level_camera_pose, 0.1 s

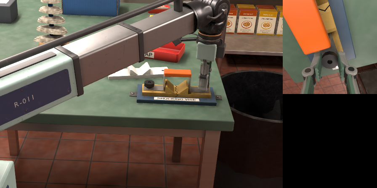R 206 604 1233, 0 100 0, 30 0 95, 28. Base. Camera 653, 2 46 89, 100 -4 0
R552651558500600500530500595028 B500500500

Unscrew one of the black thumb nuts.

R552650558500600500463500593000
